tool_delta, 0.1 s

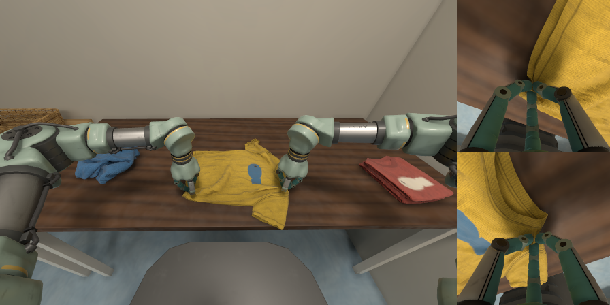R 213 467 356, 0 100 0, 50 0 -87, 1, tips 0 -9 145, 8 5 147, -7 4 146. L -142 467 345, 0 100 0, 50 0 87, 2, tips 0 6 147, 8 -6 147, -7 -8 145. Base. Head 0 40. Camera 1292, 0 65 76, 100 0 0

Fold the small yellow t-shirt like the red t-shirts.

R500501477500500500540t500529479i461478461m534481466 L499499476500500500542t500468476i462523462m533523466
